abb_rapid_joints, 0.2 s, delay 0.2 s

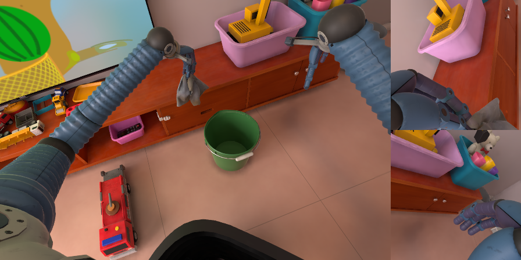R joints 66 17 -48 100 21 -96 49, 824 -2 659, 0 0 -100, 100 0 0, 116, tips 15 -27 139, 23 111 142, 6 111 142, -11 112 137. L joints 39 47 -18 107 39 -75 24, 772 437 578, 1 0 -100, -100 1 -1, 0, tips 13 -33 144, 24 -43 143, 6 -46 143, -10 -42 138. Torso joints 145. Camera 184 41 1159, 47 34 -81, 44 -89 -12
T_ROB_R: MoveAbsJ [66.3,16.9,-48.0,100.1,21.2,-96.1,49.1], vmax, fine, tool0;
T_ROB_R: g_MoveTo 116.2;
T_ROB_R: Set_thumb [15.1,-27.0,138.7];
T_ROB_R: Set_index [23.0,110.7,142.2];
T_ROB_R: Set_middle [6.0,111.0,142.1];
T_ROB_R: Set_ring [-10.5,111.5,137.5];
T_ROB_L: MoveAbsJ [39.0,47.3,-17.6,106.6,38.7,-75.4,24.1], vmax, fine, tool0;
T_ROB_L: g_MoveTo 0.0;
T_ROB_L: Set_thumb [13.0,-33.2,144.3];
T_ROB_L: Set_index [24.0,-43.1,143.0];
T_ROB_L: Set_middle [5.5,-45.6,143.3];
T_ROB_L: Set_ring [-10.3,-41.8,137.6];
Set_torso [144.7];

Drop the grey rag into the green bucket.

T_ROB_R: MoveAbsJ [66.0,17.6,-47.6,100.8,21.7,-96.5,48.8], vmax, fine, tool0;
T_ROB_L: MoveAbsJ [41.3,40.7,-23.0,109.8,30.9,-79.8,29.8], vmax, fine, tool0;
T_ROB_L: Set_thumb [18.6,-76.2,134.2];
T_ROB_L: Set_index [16.1,-21.3,130.7];
T_ROB_L: Set_middle [4.8,-30.4,134.8];
